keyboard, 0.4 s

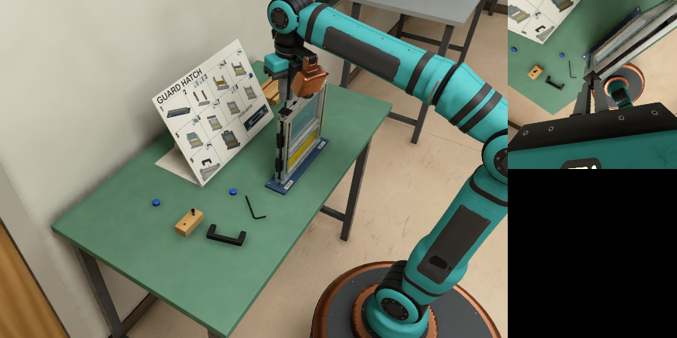R 82 659 980, 0 100 0, 86 0 52, 8. Camera 977, 0 68 73, 100 0 0

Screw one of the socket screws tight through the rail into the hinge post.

> f21 x8
